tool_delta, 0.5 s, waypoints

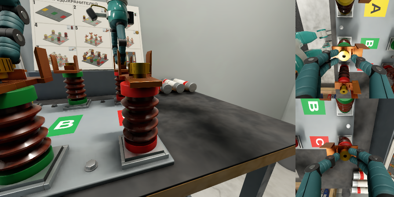R -87 -13 395, 1 100 0, -35 0 94, 21, tips 0 -20 145, 12 17 146, -12 19 146. L -150 -15 116, 0 100 0, -26 0 97, 28, tips 0 23 145, 12 -22 146, -12 -23 147. Base. Camera 142, 0 29 96, 100 0 0

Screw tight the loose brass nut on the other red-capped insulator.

R501500500500501608483t500508498i500496498m500494498 L501499501500501373494t500497500i500503500m500505500 B500500500
